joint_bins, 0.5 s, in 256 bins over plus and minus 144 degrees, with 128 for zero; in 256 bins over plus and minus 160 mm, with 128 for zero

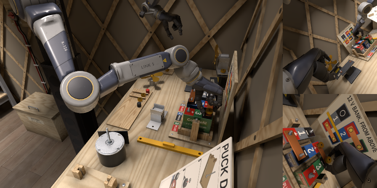R joints 26 49 -79 79 19 -59 26, 589 -63 133, 16 -19 -97, 89 45 6, 15, tips 16 26 124, 16 68 125, 6 43 72, -10 40 65, -21 39 59. L joints 20 99 131 116 -59 -116 -164, 364 345 260, 48 -21 -85, -78 35 -52, 31, tips 15 -15 125, 15 -78 125, 6 -43 74, -10 -41 66, -22 -39 59. Torso joints 711. Base. Camera 579 -625 574, -34 75 -57, 92 38 -5

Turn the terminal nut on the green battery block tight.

133 138 121 121 173 141 70 42 128 128 128 128 128 128 128 128 129 128 128 129 128 128 129 128 128 128 128 128 128 128 81 128 128 128 128 128 128 128 128 128 128 128 128 128 128 128 128 128 128 128
